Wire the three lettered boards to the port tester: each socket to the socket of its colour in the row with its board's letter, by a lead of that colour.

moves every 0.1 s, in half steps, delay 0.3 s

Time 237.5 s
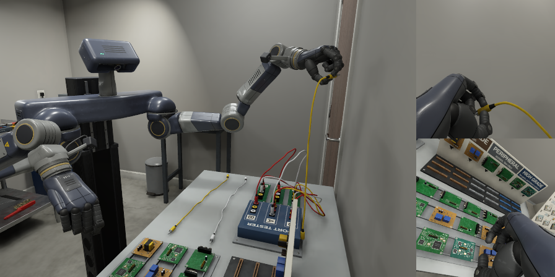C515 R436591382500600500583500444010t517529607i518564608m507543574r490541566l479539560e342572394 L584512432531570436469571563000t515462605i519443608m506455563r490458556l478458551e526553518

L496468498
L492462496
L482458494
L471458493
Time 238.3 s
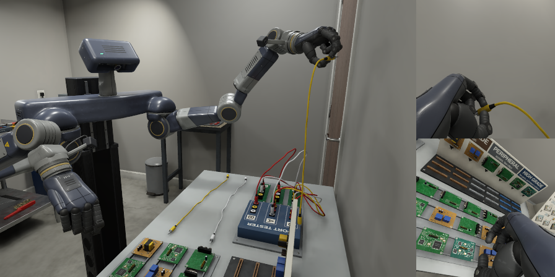C515 R436591382500600500583500444010t517529607i518564608m507543574r490541566l479539560e342572394 L579500430531570436469571563000t515462605i519443608m506455563r490458556l478458551e523543514

L406502513500504500500
L401504515
L398506517
L397510520501502502500e506510516
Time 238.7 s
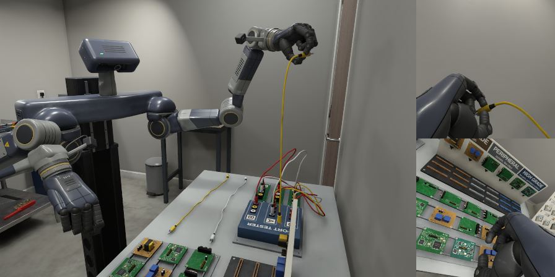C515 R436591382500600500583500444010t517529607i518564608m507543574r490541566l479539560e342572394 L562499430530570436470571564000t515462605i519443608m506455563r490458556l478458551e524547516

L400512520e504508515
L404512519e502502509
L412512519501502502500
L419510518
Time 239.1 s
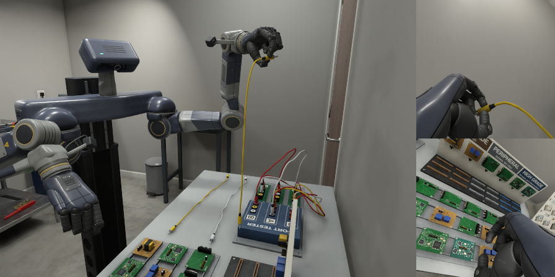C515 R436591382500600500583500444010t517529607i518564608m507543574r490541566l479539560e342572394 L540501433529570435471571564000t515462605i519443608m506455563r490458556l478458551e526552520

L429510517
L436508517
L445508515
L451506512
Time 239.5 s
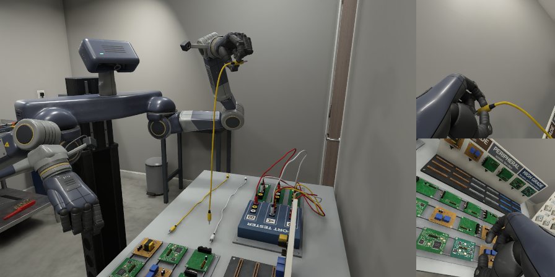C515 R436591382500600500583500444010t517529607i518564608m507543574r490541566l479539560e342572394 L521504437529571435471571565000t515462605i519443608m506455563r490458556l478458551e526552521

L459506510
L466504510e500492503
L476502509
L484502508
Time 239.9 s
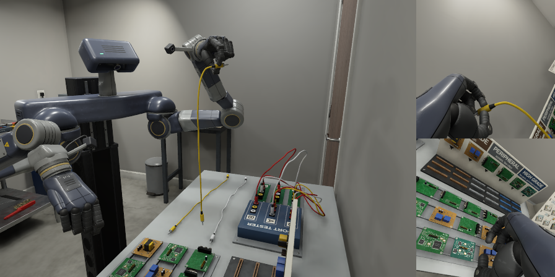C515 R436591382500600500583500444010t517529607i518564608m507543574r490541566l479539560e342572394 L509506439528571435471571565000t515462605i519443608m506455563r490458556l478458551e526550520

L489500506
L495502504
L498518504
L502538506
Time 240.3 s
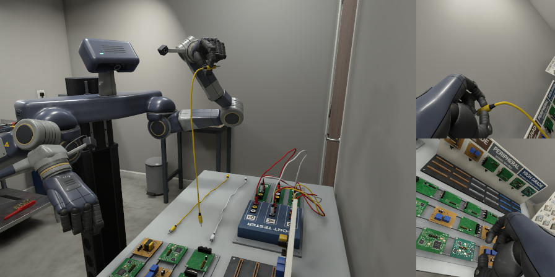C515 R436591382500600500583500444010t517529607i518564608m507543574r490541566l479539560e342572394 L505507441528571435471571565000t515462605i519443608m506455563r490458556l478458551e525548520

L503564510504500505500
L504586515506498511500e511554529
L511586529512496518500e510546541
L520574549519496526500e509540545
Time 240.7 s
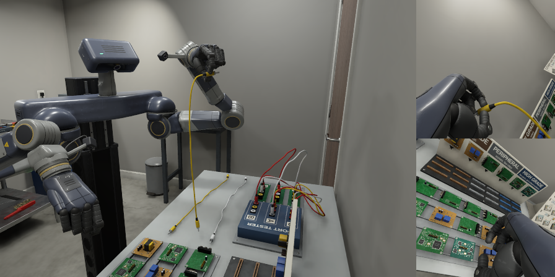C515 R436591381500600500583500444010t517529607i518564608m507543574r490541566l479539560e342572394 L505513441528571435471570565000t515462605i519443608m506455563r490458556l478458551e526551521

L527560571521496529500
L536550587520494530500
L538542596519494529500e499528584
L539540597519496526500e490512607
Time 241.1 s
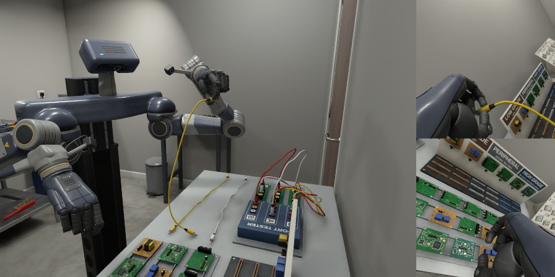C515 R436591381500600500583500444010t517529607i518564608m507543574r490541566l479539560e342572394 L508531449518581444459558571000t515462605i519443608m506455563r490458556l478458551e528562528

L538540599518496524500e479510619
L535542596518494524500e467504621
L535546593518492522500e460508611
L534550591519492520500e454508598
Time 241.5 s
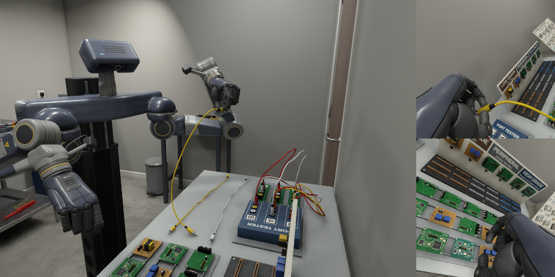C515 R436591382500600500583500444010t517529607i518564608m507543574r490541566l479539560e342572394 L516541470502590457446538576000t515462605i519443608m506455563r490458556l478458551e528568546

L532554588520492517500e449508589
L530558587521492516500e447510580
L529564585521492513500e440502575
L526566582523492512500e444508564
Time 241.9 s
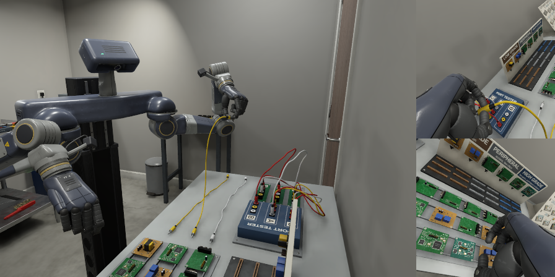C515 R436591382500600500583500444010t517529607i518564608m507543574r490541566l479539560e342572394 L523552490489594469437518576000t515462605i519443608m506455563r490458556l478458551e519571571

L522568580523490509500e447508552
L521570579523490509500e447506546
L523574577524488506500e449512539
L521576576524488506500e456522531
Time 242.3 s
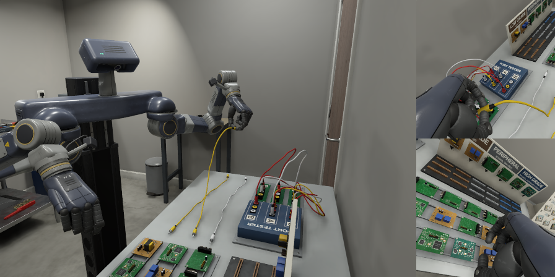C515 R436591382500600500583500444010t517529607i518564608m507543574r490541566l479539560e342572394 L529567509480597483432499573000t515462605i519443608m506455563r490458556l478458551e507573587

L517578574522488505500
L516580573521486503500
L512584568518482500500
L510586565516480497500
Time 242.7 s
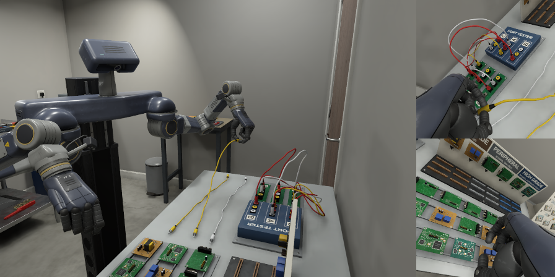C515 R436591382500600500583500444010t517529607i518564608m507543574r490541566l479539560e342572394 L534583526475597498426483565000t515462605i519443608m506455563r490458556l478458551e496576596

L502592556512476493500
L496594545508472488500e431592489
L493584532504474483500e441634450
L494572521500478482500e450656409
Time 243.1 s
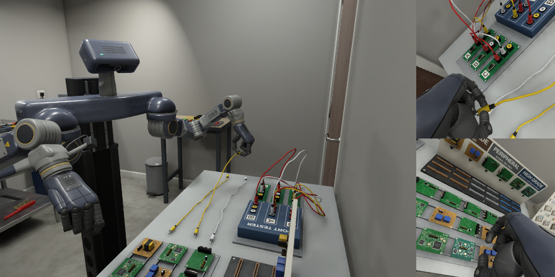C515 R437591382500600500583500444010t517529607i518564608m507543574r490541566l479539560e342572393 L537602541475597507418475552000t515462605i519443608m506455563r490458556l478458551e485586600

L493564514499480483500e454646385
L492554509497484484500e455614384
L494544508497488487500e460582398
L495530507500492490500e470550423
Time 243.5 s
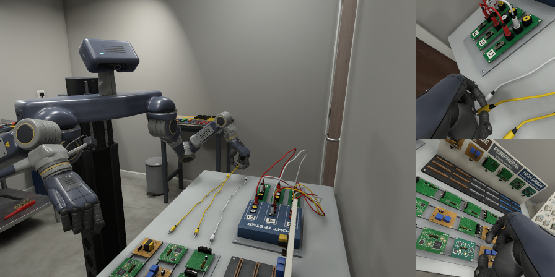C515 R436591382500600500583500444010t517529607i518564608m507543574r490541566l479539560e342572394 L536621548485599504408485535000t515462605i519443608m506455563r490458556l478458551e472612590

L495518504501496494500e482526450
L498508501500498497500
hold
hold
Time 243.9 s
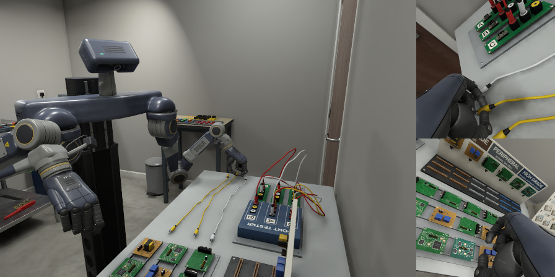C515 R436591382500600500583500444010t517529607i518564608m507543574r490541566l479539560e342572393 L535629549494600502404494527000t515462605i519443608m506455563r490458556l478458551e463632568

L498498501
hold
hold
L499498498
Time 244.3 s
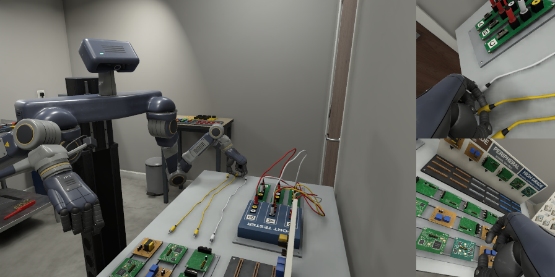C515 R436591382500600500583500444010t517529607i518564608m507543574r490541566l479539560e342572394 L535630549494600502404494526000t515462605i519443608m506455563r490458556l478458551e462633565

hold
L498500501
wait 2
Lt505482489i504519488
Lt501495498i501505498
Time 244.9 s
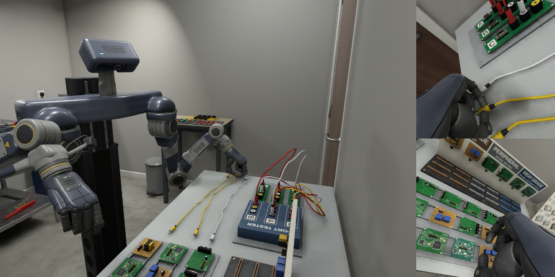C515 R436591382500600500583500444010t517529607i518564608m507543574r490541566l479539560e342572394 L535630549494600502404494527000t515462605i519443608m506455563r490458556l478458551e462633565

Lt500501500i500499500
Lt500502499i500498499
Lt501503500i500497499
Lt501505500i500495499m500500501r500500501l500500501
Lt502507501i499494500m500501505r500500503l500502504
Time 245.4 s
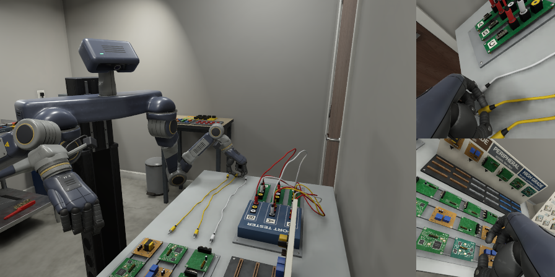C515 R436591382500600500583500444010t517529607i518564608m507543574r490541566l479539560e342572394 L535630549494600502404494527000t514463606i519442609m506455563r490458556l478458551e462633565

Lt502504501i499496500m500502507r500501504l500501503
Lm500501507r500502507l501502505
Lm500500506l500500503
Lr500500503l500500503
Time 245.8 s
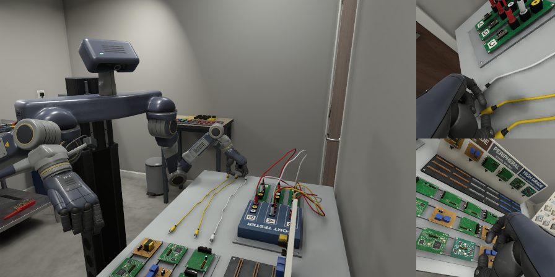C515 R436591382500600500583500444010t517529607i518564608m507543574r490541566l479539560e342572394 L535630549494600502404494527007t516469606i519437608m506456565r490458557l478459552e462633565

Lr500500502l500500502
L498496501m500500501r500500502
R496500501 L500488500
R492502499 L499478496500502500500l501500501e524494506
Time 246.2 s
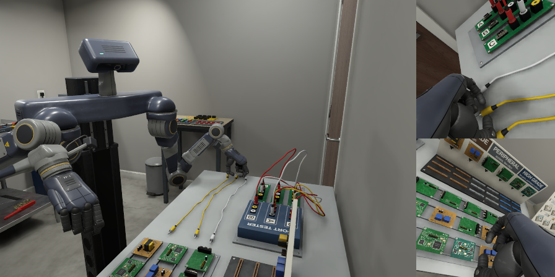C515 R436591382500600500583500444010t517529607i518564608m507543574r490541566l479539560e342572394 L535630549494600502404494527009t517471606i518435608m506457573r490460564l478460557e462633565

R486506499 L498464488500504500500e536490509
R482508497 L498450476499510498500
R478508495 L497436456499518498500l500501501
R478510495 L496428436499524498500e575450544
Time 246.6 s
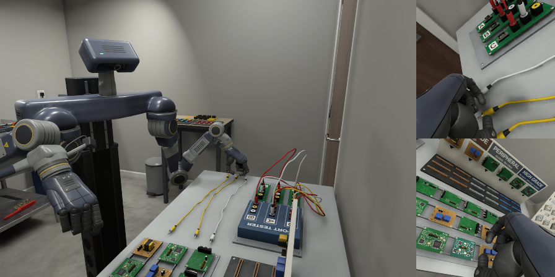C515 R436592381500600500583500444010t517529607i518564608m507543574r490541566l479539560e342572394 L535627548494600502404494527009t517471606i518435608m506457574r490460566l478460559e465632566

R478510495 L498430419497530497500e581440542
R481508495 L497436412497534497500e577428543
R482508497 L496442407497534497500e574416542
R485508497 L496448410496532498500e568414538
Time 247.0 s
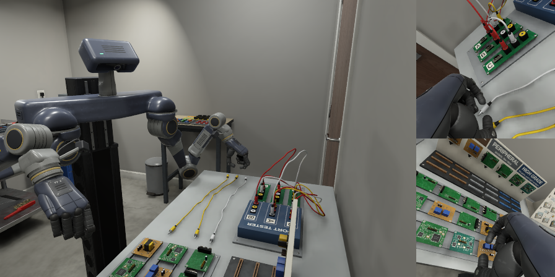C515 R432594380500600500583500444010t517529607i518564608m507543574r490541566l479539560e338575397 L535614539496600502408495539009t517471606i518435608m506457574r490460566l479461560e478625573

R487506497 L497460424496528498500e553420526
R490502498 L498470442496522498500e537436519
R492502499 L498480460496516498500e525462505
L498488476496510498500
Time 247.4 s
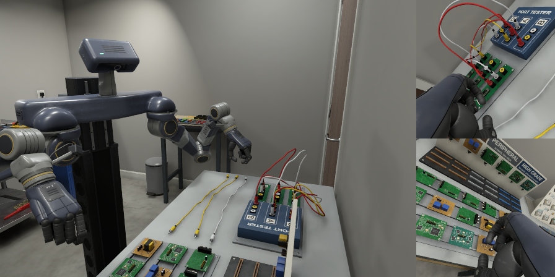C515 R428596379500600500583500444010t517529607i518564608m507543574r490541566l479539560e335578401 L534601519498600502420498560009t517471606i518435608m506457574r490460566l479461560e495607582

hold
hold
L498500501500500500500
hold
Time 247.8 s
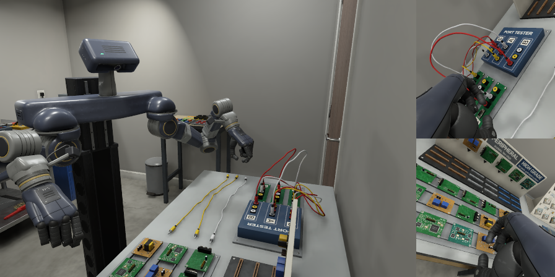C515 R426597379500600500583500444010t517529607i518564608m507543574r490541566l479539560e334579402 L534597509500600500429500570009t517471606i518435608m506457574r490460566l479461560e501597583

B500501502
B501506512
B502514528
B502522544
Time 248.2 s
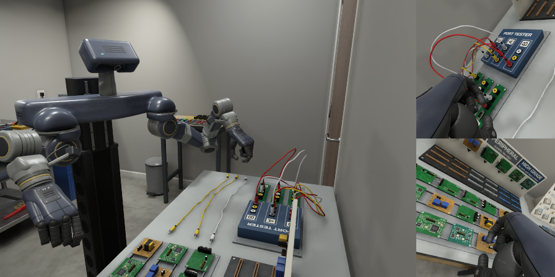C515 R427596379500600500583500444010t517529607i518564608m507543574r490541566l479539560e334579402 L534596508500600500429500570009t517471606i518435608m506457574r490460566l479461560e501597583

B502527556
B502531564
L498498504 B503532565
R496498500500502500500 B503530561
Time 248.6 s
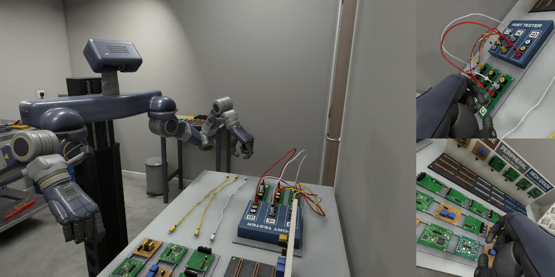C515 R440597384501600500587500450010t517529607i518564608m507543574r490541566l479539560e346579400 L537596521500600500424500565009t517471606i518435608m506457574r490460566l479461560e499597594

B502525552
B501518539
B501510522
hold
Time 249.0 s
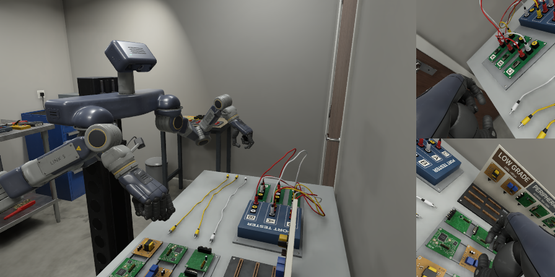C515 R472596404500600500594500467010t517529607i518564608m507543574r490541566l479539560e377579401 L542597558500600500413500549009t517471606i518435608m506457574r490460566l479461560e490597620

hold
hold
hold
hold
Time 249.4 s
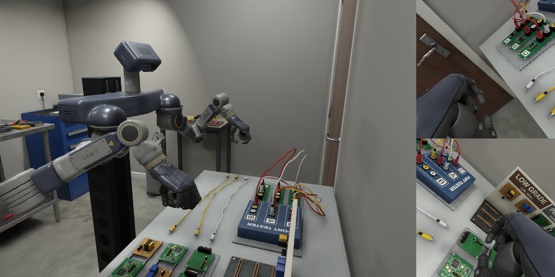C515 R484596413500600500597500474010t517529607i518564608m507543574r490541566l479539560e389579403 L541596572500600500409500542009t517471606i518435608m506457574r490460566l479461560e485597630

R498500507496500501500 L496502501502500499500
R495502510494502502500 L494504496506498498500
R492504513491502503500 L490506489509496497500e506484504
R490506520487502505500 L486508486513494495500e508472510
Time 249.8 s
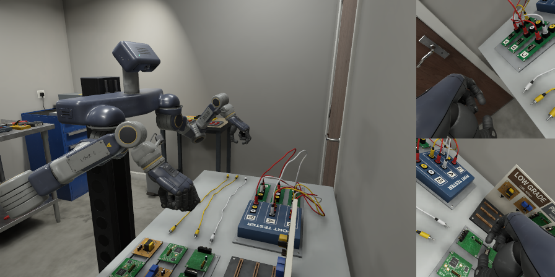C515 R484596413500600500597500474010t517529607i518564608m507543574r490541566l479539560e389578403 L541597571500600500409500542009t517471606i518435608m506457574r490460566l479461560e485597630

R490510531479504507500 L482516481521492493500e515458512
R488516543474506509500 L478522474527492492500e533450503
R485520548470506511500 L475526471531490491500e549438495
R483524548468506512500 L474528469533488490500e567424484
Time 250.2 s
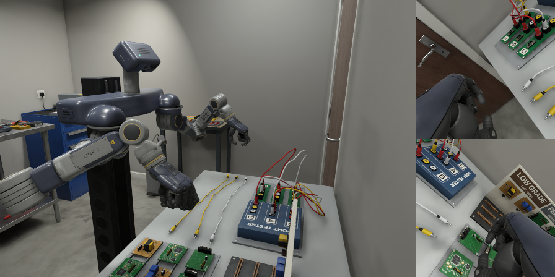C515 R482597415498600493596501473010t517529607i518564608m507543574r490541566l479539560e390576402 L539598569502600507408499540009t517471606i518435608m506457574r490460566l479461560e485594631

R484526550468506512500 L474530469533488490500e581414466
R484528550468506512500e627424482 L474532469533490490500e589416447
R485532548468506512500e658430496 L474536469531490491500e594428417
R485534548468506512500e686454516 L475538471530488489500e596440395
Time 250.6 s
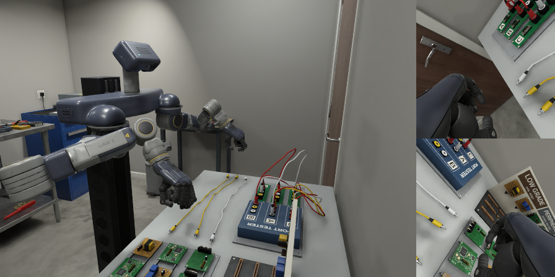C515 R479602424489595472595501469010t517529607i518564608m507543574r490541566l479539560e399565398 L534604564507595529405497532009t517471606i518435608m506457574r490460566l479461560e496580631

R487540545470506511500e693472541 L477540472528488490500e586430380
R488544543474504509500e685466571 L478542474527490492500e567420367
R488546536477504508500e656468586 L480542480523492494500e551440375
R489548527483504506500e619488583 L484540485517494494500e532474399
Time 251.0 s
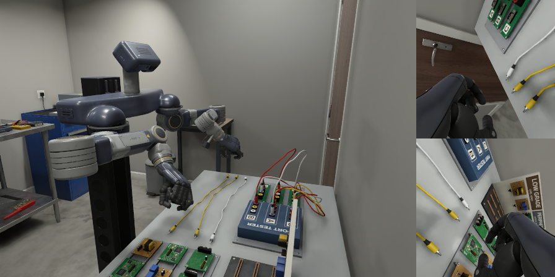C515 R476608434480584450593501464010t517529607i518564608m507543574r490541566l479539560e433552397 L529611558511585552403498524009t517471606i518435608m506457574r490460566l479461560e516564614

R492544518491502503500e577504560 L488534491509496497500e515492435
R495532510496500501500e540506534 L494522496504498499500e507494466
R497518503498500501500e517502517 L495512498e505496483
R498508501
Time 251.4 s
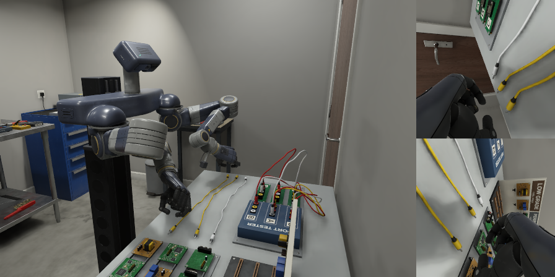C515 R473618441474573437592500461010t517529607i518564608m507543574r490541566l479539560e467547414 L526620554512573567402500517009t517471606i518435608m506457574r490460566l479461560e528552588

L498500501
hold
hold
R498508501e504494505 L494508500e502498489
